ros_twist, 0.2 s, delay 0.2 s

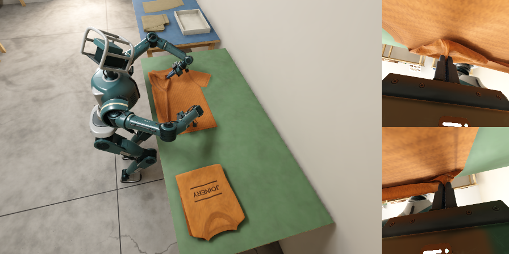R 340 -205 837, -83 -8 -55, 9 -100 0, 4. L 376 283 852, -78 -5 -63, 7 -100 -1, 4. Base. Camera 289 -1036 1943, 13 59 -80, 98 -17 3

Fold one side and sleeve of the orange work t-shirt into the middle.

right_twist: {linear: {x: 0.002, y: -0.010, z: -0.005}, angular: {x: 0.00, y: 0.00, z: 0.00}}
right_gripper: {position: 0.019}
left_twist: {linear: {x: 0.000, y: 0.000, z: -0.006}, angular: {x: 0.00, y: 0.00, z: 0.00}}
left_gripper: {position: 0.014}
cmd_vel: {linear: {x: 0.000, y: 0.000}, angular: {z: 0.00}}
